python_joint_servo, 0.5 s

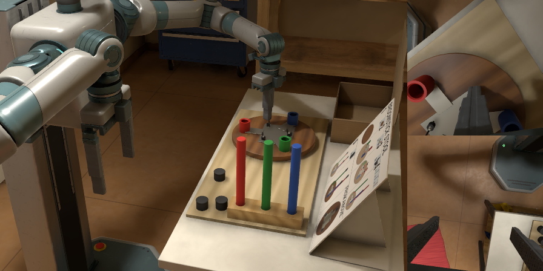R joints 99 81 -67 140 -63 109 -115, 331 -389 330, 0 0 -100, 2 100 0, 128. L joints 60 67 -69 111 77 -87 14, 516 419 64, 0 -1 -100, 47 88 -1, 0. Torso joints 662. Base. Camera 776 -1236 944, -25 83 -50, 96 27 -2
right.servo_j([1.736, 1.416, -1.166, 2.443, -1.104, 1.897, -2.007])
right.gripper.move(0.128)
left.servo_j([1.042, 1.173, -1.210, 1.936, 1.347, -1.512, 0.240])
left.gripper.move(0.000)
torso.move(0.662)
base.move(0.000, 0.000, 0.000)

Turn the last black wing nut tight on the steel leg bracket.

right.servo_j([1.736, 1.418, -1.166, 2.444, -1.103, 1.897, -2.006])
left.servo_j([1.070, 1.061, -1.206, 1.876, 1.322, -1.557, 0.280])
